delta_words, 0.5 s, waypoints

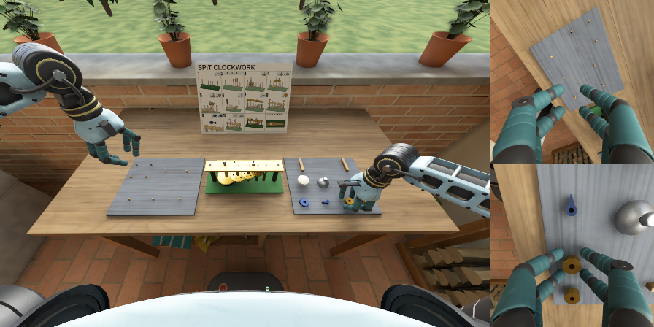R 361 525 246, 0 100 0, -1 0 100, 22, tips 19 -19 131, 19 19 131, -19 19 131, -19 -19 131. L -333 342 297, 0 100 0, 46 0 89, 21, tips 19 19 131, 19 -18 131, -19 -19 131, -19 18 131. Base. Head 0 52. Camera 552, 0 79 61, 100 0 0

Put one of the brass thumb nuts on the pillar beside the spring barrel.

R away 1 tipaway 0 close 16t500509500i500491500m500491500r500509500 L left 1 away 1 open 1t500501500i500500500m500500500r500500500 B500500500
